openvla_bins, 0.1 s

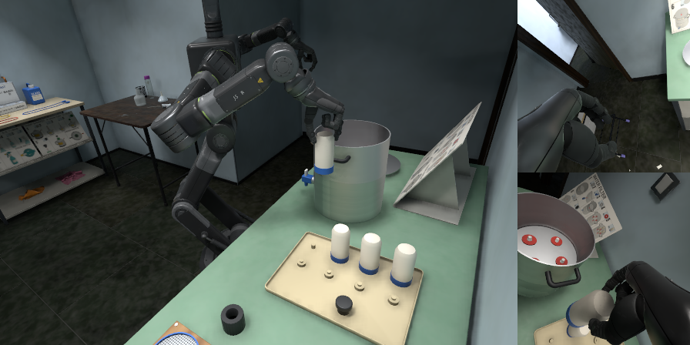R 166 -89 774, 9 88 47, 98 -16 11, 26, tips 15 19 124, 15 76 125, 6 45 63, -10 41 57, -22 41 51. L 240 -517 1535, 9 88 48, -100 8 2, 26, tips 15 -26 124, 24 -67 125, 6 -67 125, -10 -41 66, -21 -39 60. Base. Camera 641, -8 -87 -48

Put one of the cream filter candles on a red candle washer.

131 120 129 127 122 125 27 128 128 128 128 128 128 128 128 128 128 128 128 128 128 128 128 128 128 128 128 128 68 128 128 128 128 128 128 128 128 128 128 128 128 128 128 128 128 128 128
